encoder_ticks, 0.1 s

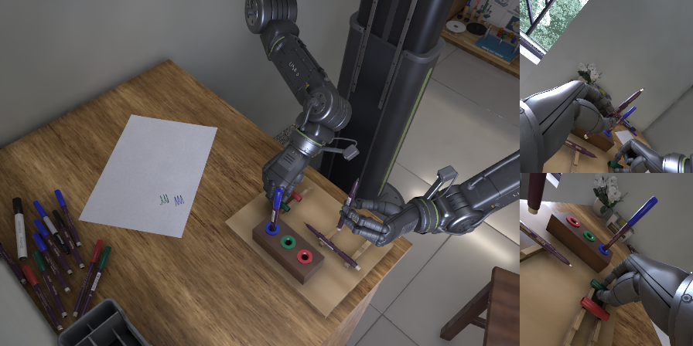R joints 13 -2 -67 84 -32 -74 73, 396 105 30, 16 0 -99, 99 0 16, 0, tips 13 30 104, 13 50 105, 6 37 59, -8 34 52, -18 33 48. L joints -15 55 -38 92 37 47 86, 376 238 129, 36 -93 0, -92 -36 -12, 5, tips 12 -30 105, 20 -48 105, 5 -48 106, -8 -36 47, -18 -35 43. Torso joints 799. Base. Camera 788 415 763, -44 -42 -79, -71 71 2
2196,2027,1289,3004,1681,1207,2876,0,13,30,104,13,50,105,6,37,59,-8,34,52,-18,33,48,1873,2674,1621,3092,2470,2579,3022,5,12,-30,105,20,-48,105,5,-48,106,-8,-36,47,-18,-35,43,799,0,0,2048

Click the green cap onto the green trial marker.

2196,2026,1289,3004,1681,1206,2876,0,14,40,102,14,42,103,6,37,56,-8,34,50,-18,33,46,1873,2675,1621,3092,2470,2579,3022,0,13,-39,102,19,-45,104,4,-43,104,-8,-35,48,-18,-35,43,799,0,0,2048
